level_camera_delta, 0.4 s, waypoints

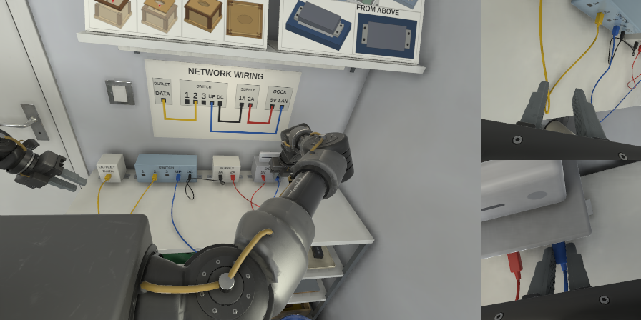R 227 602 761, -5 93 37, 99 0 12, 15. L -436 495 505, 52 79 34, 81 -58 10, 31. Base. Camera 654, 6 57 82, 99 -11 0

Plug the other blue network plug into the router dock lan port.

R500499502502500500485 L500501501500500500500 B500500500
